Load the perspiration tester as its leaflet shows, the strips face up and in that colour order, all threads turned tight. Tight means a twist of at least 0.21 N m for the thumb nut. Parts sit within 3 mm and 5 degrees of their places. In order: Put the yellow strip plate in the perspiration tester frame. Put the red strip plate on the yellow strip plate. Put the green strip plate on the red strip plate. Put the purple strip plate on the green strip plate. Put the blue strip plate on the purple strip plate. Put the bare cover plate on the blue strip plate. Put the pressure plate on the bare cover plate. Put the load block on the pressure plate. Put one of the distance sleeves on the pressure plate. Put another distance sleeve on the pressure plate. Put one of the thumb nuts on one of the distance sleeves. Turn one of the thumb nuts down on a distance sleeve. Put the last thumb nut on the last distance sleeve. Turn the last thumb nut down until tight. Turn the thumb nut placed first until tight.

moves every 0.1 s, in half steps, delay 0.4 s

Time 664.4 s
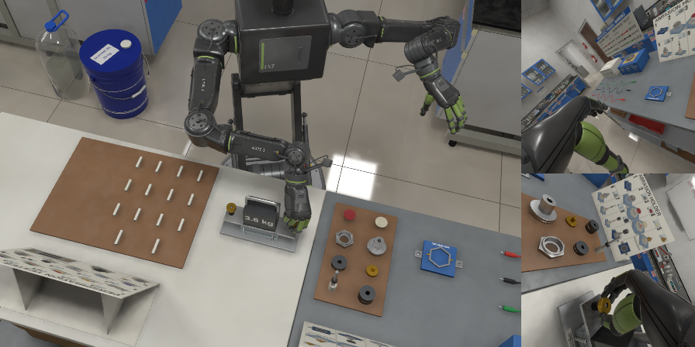C557 R529859436474596493529501404020t512526624i524563625m506561625r490540560l479539555e461815490 L635816499516597480441525577096t515512623i521394624m504394625r487393622l472396602e653807586

R504498502500534500500t514539482m499480490r500501499l500501499
R503498503502528501500
R503498503
Rt516539482i495481492m505484491r499502499
hold
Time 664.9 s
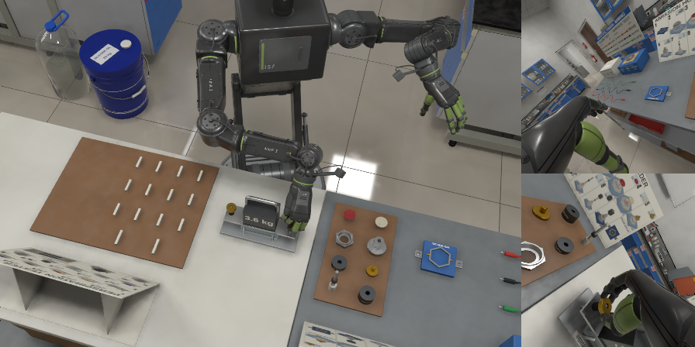C557 R529859436473596501498500400019t509527623i525561625m506562625r490541557l478541552e470814490 L635816499516597480441525577096t515512623i521394624m504394625r487393622l472396602e653807586

hold
Rt506522493i498489496m498491496
Rt496501500i501499500m495499500r501499500
Rt496499500i501501500m495502501
Rt498497499i501503500m498504500r500499500
